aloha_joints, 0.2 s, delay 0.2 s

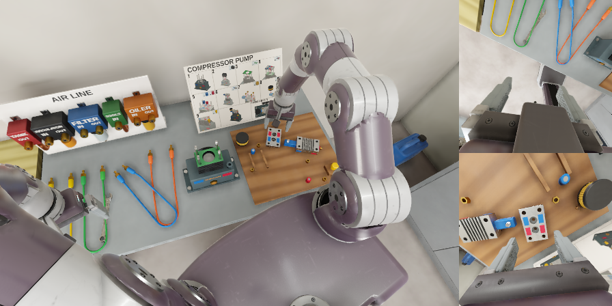R joints 24 59 27 72 -1 22 18, 454 -368 80, 0 0 -100, 66 75 -1, 73. L joints 24 15 14 120 0 31 -24, 352 316 321, 0 0 -100, 0 -100 0, 94. Torso joints 861. Base. Camera 63 97 906, 41 -25 -88, -52 -85 0
[0.413, 0.255, 0.252, 2.093, 0.001, 0.542, -0.414, 1.00, 0.425, 1.036, 0.463, 1.257, -0.012, 0.386, 0.311, 0.78, 0.861, 0.000, 0.000, 0.000]

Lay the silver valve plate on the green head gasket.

[0.413, 0.255, 0.252, 2.093, 0.001, 0.542, -0.414, 1.00, 0.421, 1.118, 0.463, 1.200, -0.014, 0.359, 0.317, 0.78, 0.861, 0.000, 0.000, 0.000]
